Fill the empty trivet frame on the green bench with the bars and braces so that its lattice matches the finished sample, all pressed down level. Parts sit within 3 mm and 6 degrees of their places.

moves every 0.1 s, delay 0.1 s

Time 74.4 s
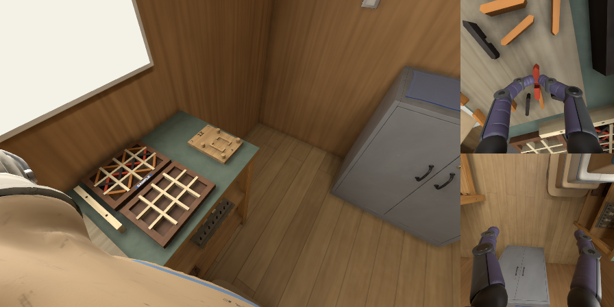C549 R613588234500600500414500552126t500426646i500574647e616491185 L369658283501600500440500580003t500509645i500489646e379538304 E531549

L537497530500487498500
L539498532501486498500
L540495533501485499500
L540493532501485499500
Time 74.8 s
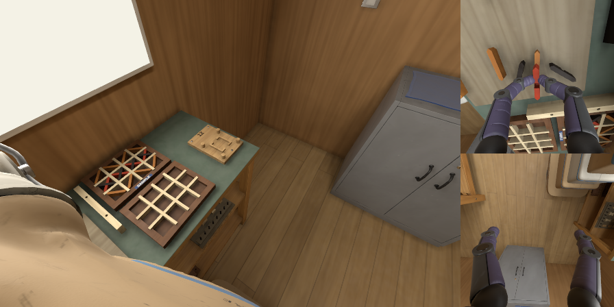C549 R613588234500600500414500552126t500426646i500574647e616491185 L386657297503600502424501565003t500509645i500489646e381532306 E531549

L541494533501485498500
L541496533501485498500
L540498533500485498500
L540499533501485499500
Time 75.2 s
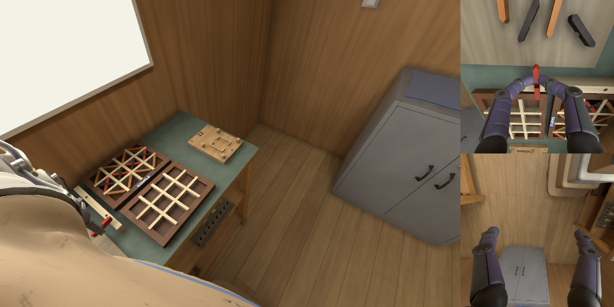C549 R613588234500600500414500552126t500426646i500574647e616491185 L403656311505600504412503547003t500509645i500489646e381532307 E531549

L541499533501485499500
L541499532501486499500
L541502533501485499500
L540505532501485500500
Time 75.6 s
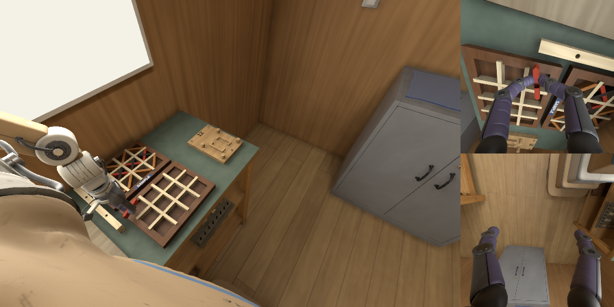C549 R613588234500600500414500552126t500426646i500574647e616491184 L421656327506600507404504526003t500509645i500489646e382546308 E531549

L539504531501485500500
L541501533502485500500e525543514
L540499532502485500500
L540499532502486500500
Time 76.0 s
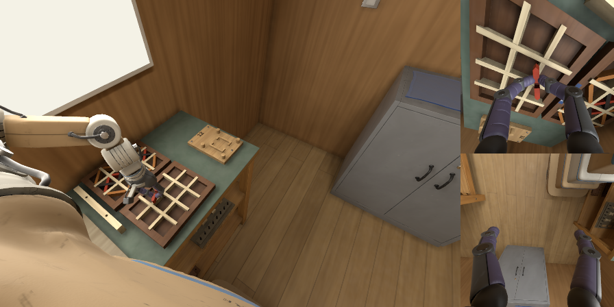C549 R613588234500600500414500552126t500426646i500574647e616492184 L438658342504599510400504504003t500509645i500489646e392565313 E531549

L538501530502487500500
L535501527502487500500
L529502522501489500500
L521502516501492500500
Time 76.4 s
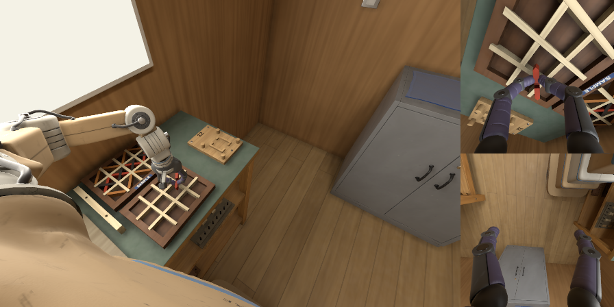C549 R613588233500600500414500552126t500426646i500574647e616492184 L453659354503599512401504485003t500509645i500489646e407575320 E531549

L514502510501495500500
L507501506
L502500502501499500500
hold
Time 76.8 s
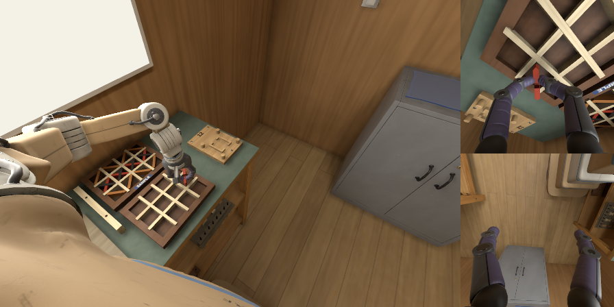C549 R613588233500600500414500552126t500426646i500574647e616492184 L457660357502599513402504481003t500509645i500489646e412576322 E531549

L500499499
hold
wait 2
L499500499
L498502499500500501500
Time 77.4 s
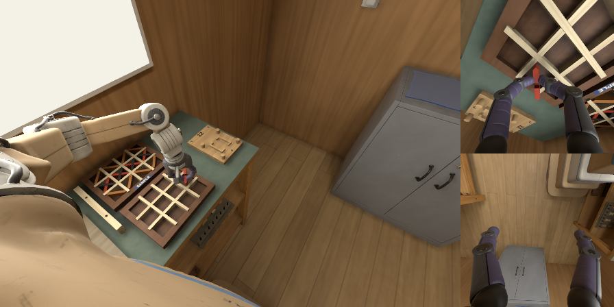C549 R613588233500600500414500552126t500426646i500574647e616492184 L457660357502599513402505481003t500509645i500489646e412577322 E531549

L499504499
L500503499
L500502497
L500501496
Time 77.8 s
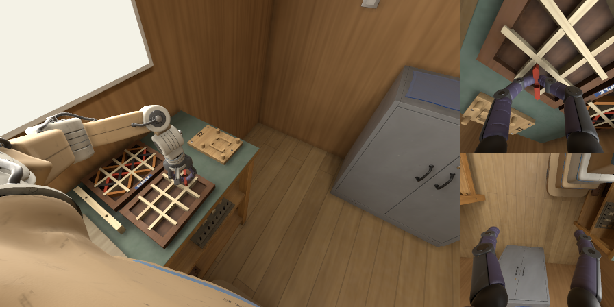C549 R613588233500600500414500552126t500426646i500574647e616492184 L457662357501599513402504481003t500509645i500489646e412577321 E531549

L500501497498500500500
L500501499496500499500
L500502500495500499500
L500502500495500499500
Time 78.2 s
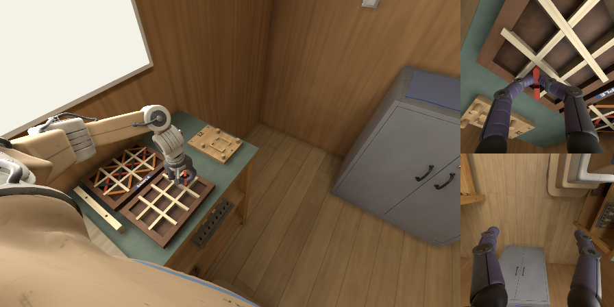C549 R613588233500600500414500552126t500426646i500574647e616492184 L457663357502600508402503480003t500509645i500489646e414578322 E531549

L499502500496500499500
L499502500497500499500
L499502500
L500502500499500500500
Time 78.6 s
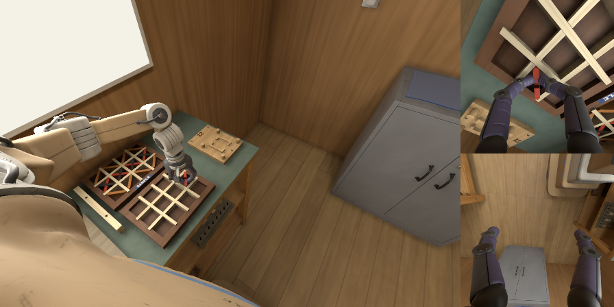C549 R613588233500600500414500552126t500426646i500574647e616492184 L457665357503600503402504480003t500509645i500489646e416578323 E531549

hold
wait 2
Lt500486493i500524488
L500499500t500501500i500501500
L500498500t500502500i500498500
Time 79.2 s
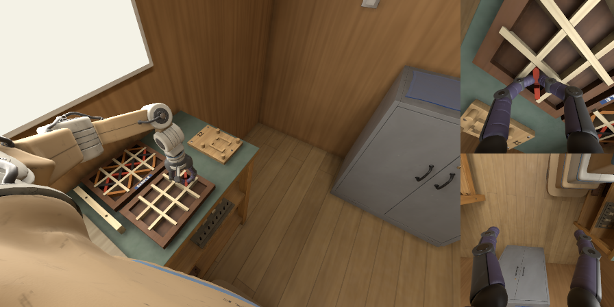C549 R613588233500600500414500552126t500426646i500574647e616492184 L457665357503600502402503480004t500509645i500489646e417578323 E531549

L500497499t500503500i500496500
hold
L500497499t500499500i500500499
L500495499t500501500i500498500
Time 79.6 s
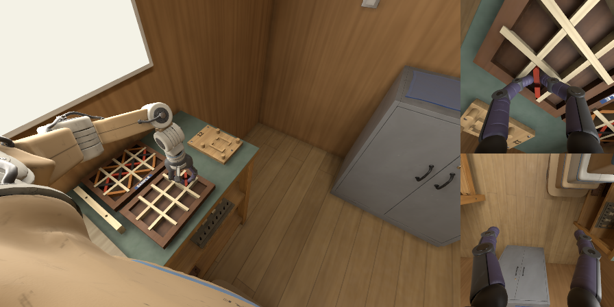C549 R613588233500600500414500552126t500426646i500574647e616492184 L457665357503600503402503480011t500513645i500486646e417578323 E531549

L500493499t500503500e499495503
L499492498e497493504
L497491497500501500500t500503501e496492503
L493491493500504500500i500499501e490490501
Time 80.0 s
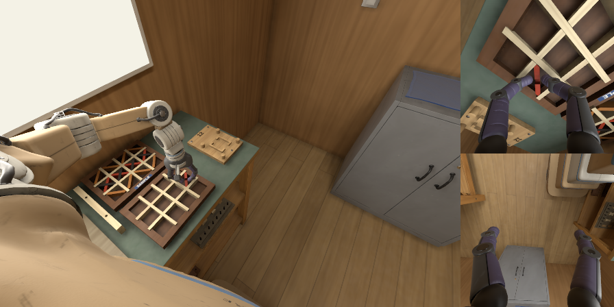C549 R613588233500600500414500552126t500426646i500574647e616491184 L457662357503600503402504480014t500515645i500484646e415575324 E531549

L488492487500507500500e485489499
L480494480500510500500t500501500e477489494
L473496473499514500500
L469498469499516500500
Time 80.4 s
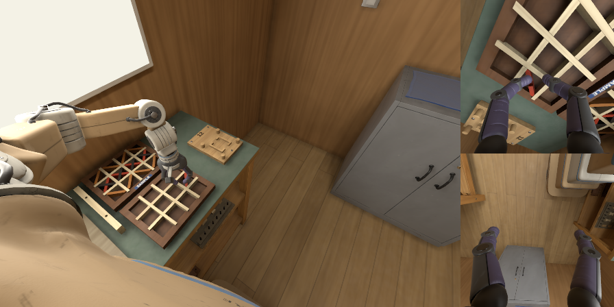C549 R613588233500600500414500552126t500426646i500574647e616492184 L450660351503600503400503492017t500517646i500483647e405570321 E531549

L468498467499517500500
L467498466500518501500
L466499466500518501500
L467499467499518500500
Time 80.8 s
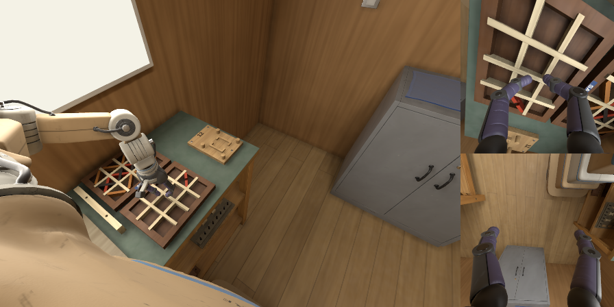C549 R613588233500600500414500552126t500426646i500574647e616492184 L437660337502600502402502518017t500517646i500483647e391562315 E531549

L467498467499518500500
L466496466500518500500
L467494467500518500500
L467495467500517500500
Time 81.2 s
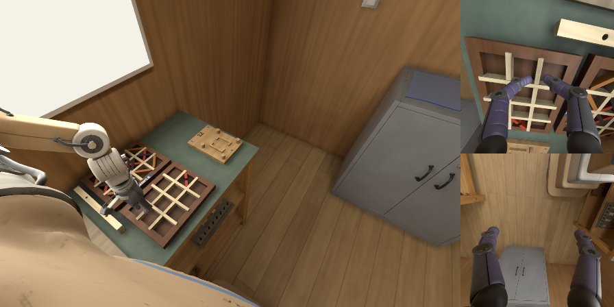C549 R613588234500600500414500552126t500426646i500574647e616492184 L422659322502600500410502544017t500517646i500483647e383549309 E531549

L467498466500517501500
L466499466500518501500
L467499467500518500500
L468501467500518500500
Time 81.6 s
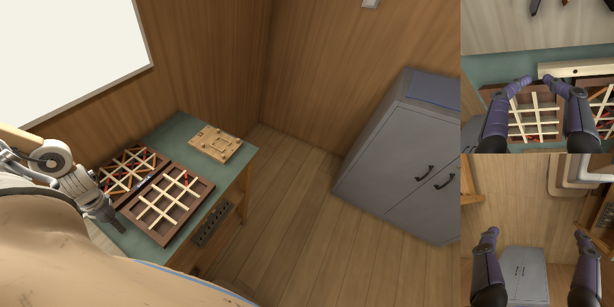C549 R613588234500600500414500552126t500426646i500574647e616492185 L408659308501600500425501566017t500517646i500483647e380538306 E531549

L467503466501518500500
L469503469501517500500
L472502472501515500500
L478501477500512500500
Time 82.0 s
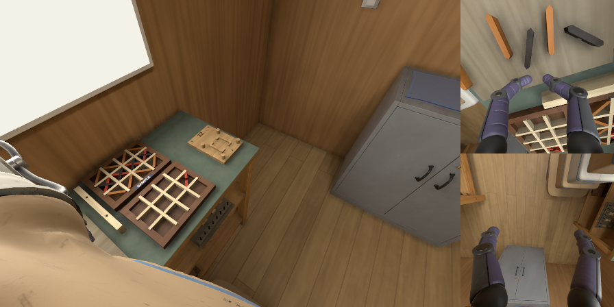C549 R613588234500600500414500552126t500426646i500574647e616492185 L395660295500600500444500583017t500517646i500483647e379536305 E531549

L483501482500510500500
L489501488501507500500
L494501493
L497500496500501500500
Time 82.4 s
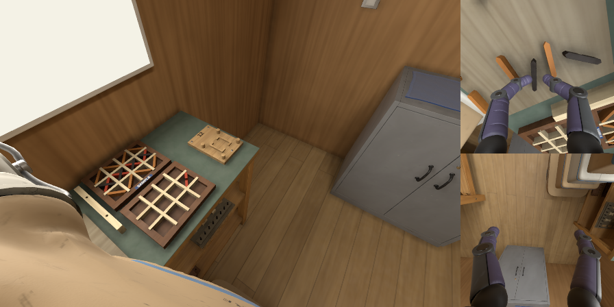C549 R613588234500600500414500552126t500426646i500574647e616492185 L388661288500600500455500589017t500517646i500483647e379538304 E531549

hold
hold
hold
hold
L501502497
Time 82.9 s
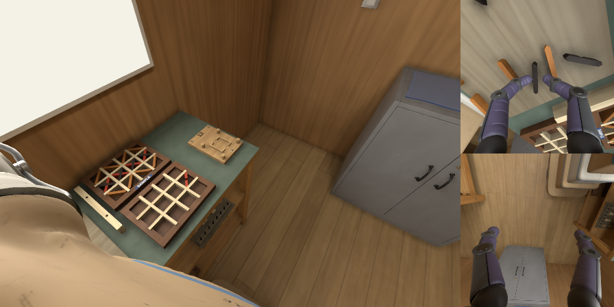C549 R613588234500600500414500552126t500426646i500574647e616492185 L388661288500600500456500590017t500517646i500483647e379538304 E531549

L502506495
L501508496
L501509498t500495500i500505500
L500507499
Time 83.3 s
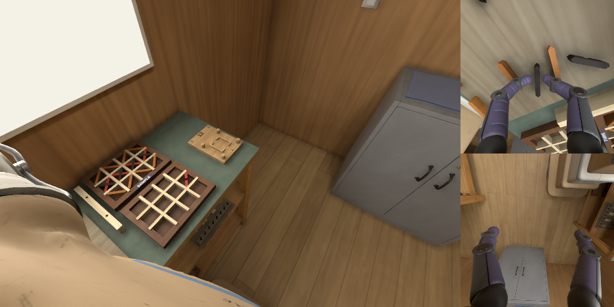C549 R613588234500600500414500552126t500426646i500574647e616492185 L388665287500600500456500590015t500516646i500484647e379542304 E531549

L500504499t500495500i500506500
Lt500495500i500506500
Lt500499499i500502499
Lt500489494i500518491
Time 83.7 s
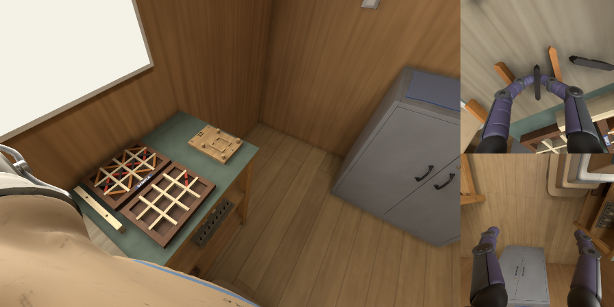C549 R613588234500600500414500552126t500426646i500574647e616492185 L388666287500600500456500590007t500512647i500488648e379543303 E531549

Lt500478487i500533479
L500496499t500471482i500541470
L500491499
L501486499
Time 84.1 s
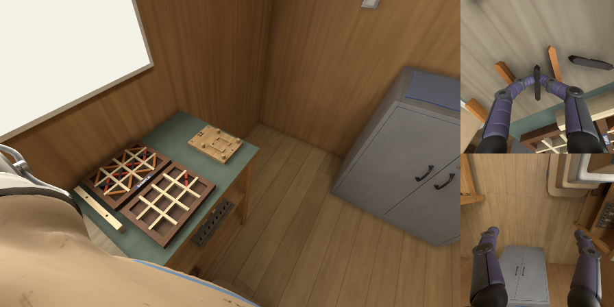C549 R613588234500600500414500552126t500426646i500574647e616492185 L388665287500600500456500590003t500510644i500490646e379541304 E531549

L503484501
L507485507500501500500t500473484
L513488513500502499500
L520492521500502499500
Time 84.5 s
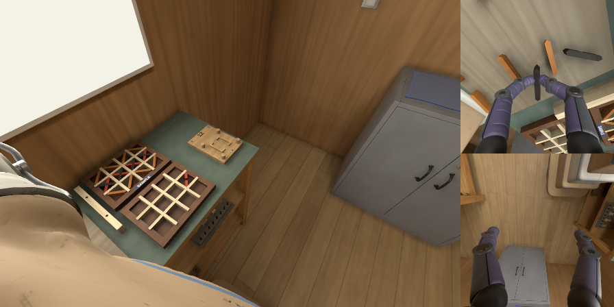C549 R613588234500600500414500552126t500426646i500574647e616492185 L391659290501600500457500590003t500510644i500490646e379535305 E531549

L526495528500503498500
L531494534500504498500
L534492536500504498500
L535493537500504498500
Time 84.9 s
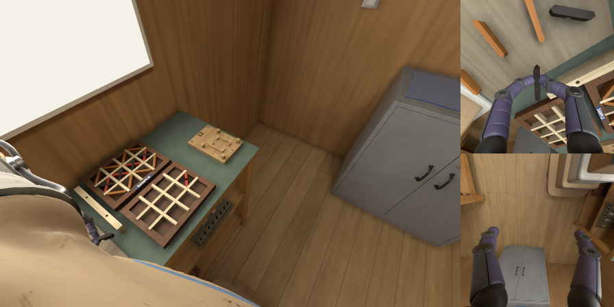C549 R613588234500600500414500552126t500426646i500574647e616492185 L404657305504600500462501592003t500510644i500490646e380534306 E531549

L534497536500504498500
L534499536500503498500
L534499536500503498500
L534502537500504498500
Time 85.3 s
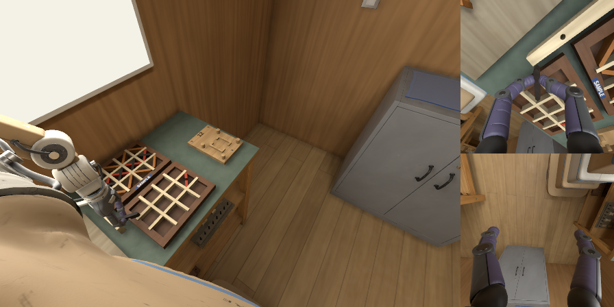C549 R613588234500600500414500552126t500426646i500574647e616492185 L419656321507600500467502594003t500510644i500490646e381544308 E531549

L534505537501504498500
L535504537501504498500
L534500536500504499500
L535499537500504498500
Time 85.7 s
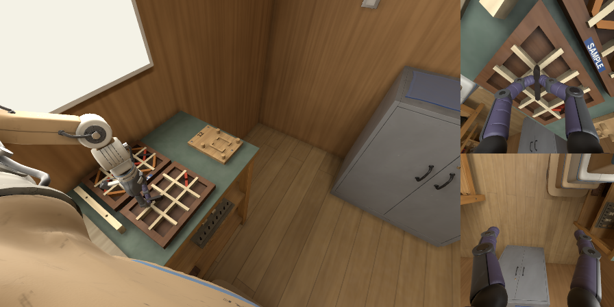C549 R613588234500600500414500552126t500426646i500574647e616492184 L434658338510599500473503596003t500510644i500490646e389560313 E531549

L534499536500504498500
L532500534500504499500
L530501532501503499500
L524502525501503499500
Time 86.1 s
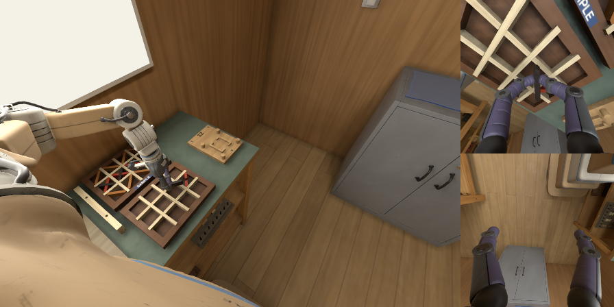C549 R613588233500600500414500552126t500426646i500574647e616492184 L448659353513599498478504597003t500510644i500490646e403570320 E531549

L518502519
L512502512501501499500
L507501506
L502500502
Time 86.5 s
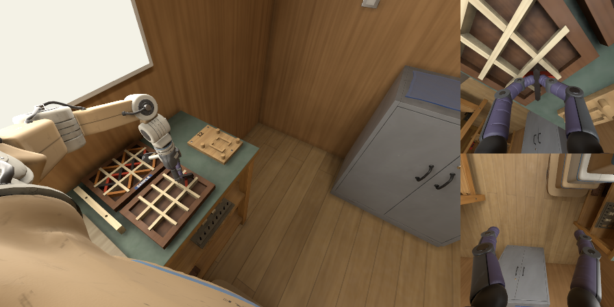C549 R613588233500600500414500552126t500426646i500574647e616492184 L454660359514599498480504598003t500510644i500490646e410572324 E531549

hold
hold
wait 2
L499501498499501501500
L499503498
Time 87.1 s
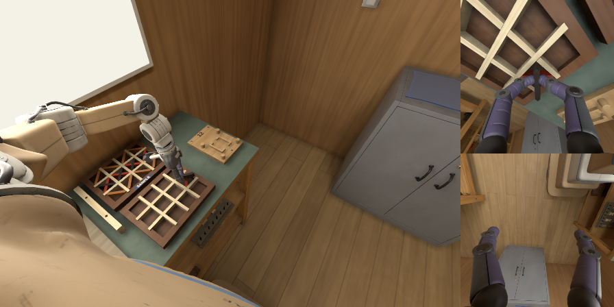C549 R613588233500600500414500552126t500426646i500574647e616492184 L453660360513599498481505598003t500510644i500490646e411572324 E531549

L500503499499500501500
L500503499
L498502498
L496501498
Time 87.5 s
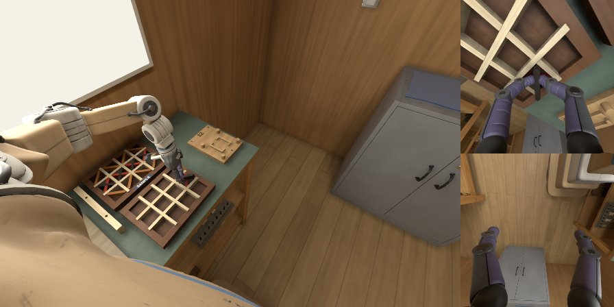C549 R613588233500600500414500552126t500426646i500574647e616492184 L453662359512599497481505598003t500510644i500490646e412573324 E531549

L498501499500500502500
L499501499500500504500
L501502499499500505500
L501502499499500505500
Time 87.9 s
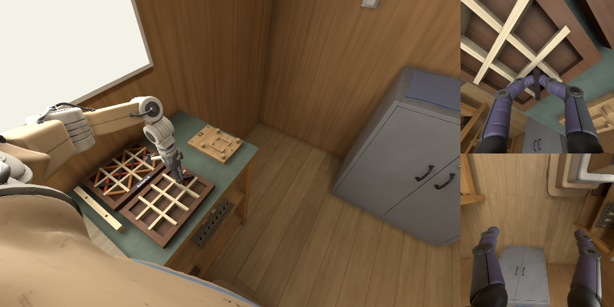C549 R613588233500600500414500552126t500426646i500574647e616492184 L453663359508600496481505598003t500510644i500490646e415573325 E531549

L501501499499500505500
L501501499499500504500
L502501499
L501501499
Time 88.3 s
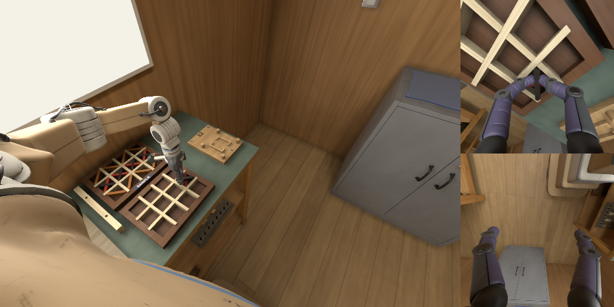C549 R613588233500600500414500552126t500426646i500574647e616492184 L453665359503600495480506598003t500510644i500490646e419574327 E531549

L500500499i500541470
hold
hold
Lt500486494i500523488
Lt500499500i500501500
